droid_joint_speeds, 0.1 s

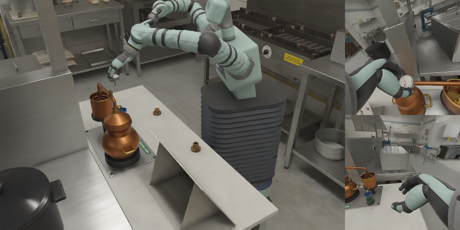R joints 136 105 -102 124 -93 51 -119, 501 -222 382, 11 66 -74, 99 -17 0, 34, tips 12 16 105, 18 62 105, 3 62 105. L joints 140 67 -112 88 -118 82 -97, 662 242 382, 30 -26 -92, -64 -77 1, 32, tips 13 -14 105, 18 -59 105, 3 -59 106. Torso joints 155. Base. Camera 596 1429 927, -12 -83 -54, -99 17 -3

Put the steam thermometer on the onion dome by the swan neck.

[0.00, 0.00, 0.00, 0.00, 0.00, 0.00, 0.00, 0.58, 0.000, 0.000, 0.000, 0.000, 0.000, 0.000, 0.000, 0.000, 0.000, -0.07, -0.03, 0.03, -0.56, 0.20, -0.06, -0.52, 0.79, 0.000, 0.000, 0.000, 0.000, 0.000, 0.000, 0.000, 0.000, 0.000, 0.000, 0.000, 0.000, 0.00]
